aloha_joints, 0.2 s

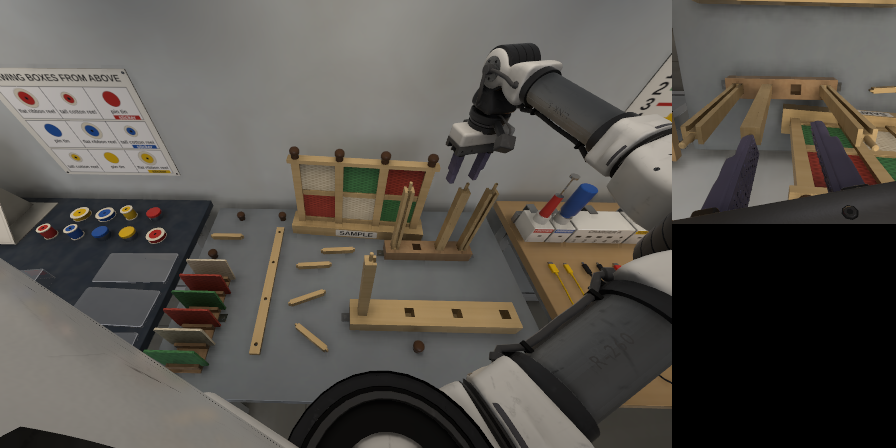R joints 43 109 -90 82 -71 93 0, 812 -7 1068, 0 1 -100, -63 78 0, 46. Torso joints 663. Base. Head 26 48. Camera 241 35 1453, 60 29 -74, 44 -90 0
[0.756, 1.908, -1.570, 1.425, -1.234, 1.616, 0.000, 0.42, 0.663, 0.000, 0.000, 0.000, 0.453, 0.837]

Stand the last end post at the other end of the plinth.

[0.696, 1.886, -1.618, 1.286, -1.251, 1.611, 0.069, 0.42, 0.663, 0.000, 0.000, 0.000, 0.452, 0.837]
